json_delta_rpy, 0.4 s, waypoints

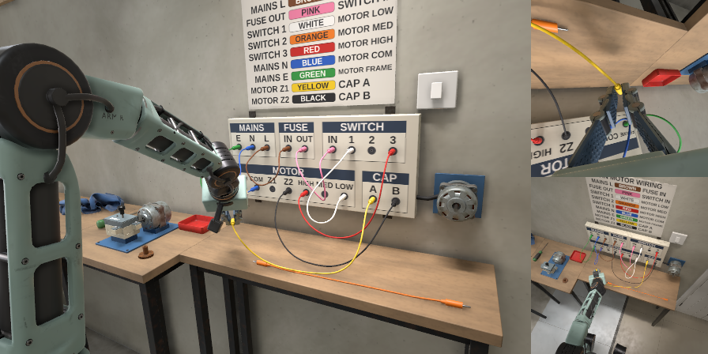R 578 156 107, 63 40 -66, -54 84 0, 11. Base. Camera -86 -352 412, 83 50 -23, 50 -86 -6

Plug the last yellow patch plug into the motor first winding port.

{"arm": {"position": {"x": 3.7, "y": -3.3, "z": 6.2}, "rotation": {"roll": -0.5, "pitch": 0.9, "yaw": -14.8}, "grip": 0.00}, "base": {"forward": 0.2, "left": 0.0, "turn_left": 0.0}}
